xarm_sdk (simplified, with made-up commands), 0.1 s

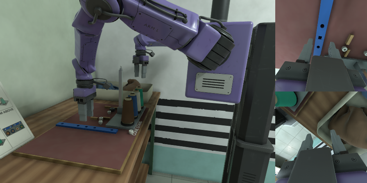R 454 -238 186, 0 1 -100, 91 -41 0, 50. L 508 216 70, 0 0 -100, 17 -98 0, 44. Base. Camera 62 762 341, 37 -90 -23, -92 -38 3
right.set_servo_cartesian([454.2, -238.2, 186.2, -179.8, -0.3, 65.9])
right.set_gripper_position(456)
left.set_servo_cartesian([507.8, 215.8, 70.1, 179.9, 0.0, 10.0])
left.set_gripper_position(402)
base.move(0.0, 0.0, 0.0)

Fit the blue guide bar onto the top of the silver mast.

right.set_servo_cartesian([454.3, -238.3, 186.1, -179.9, -0.2, 66.0])
left.set_servo_cartesian([508.2, 217.0, 67.3, 179.9, 0.1, 9.9])
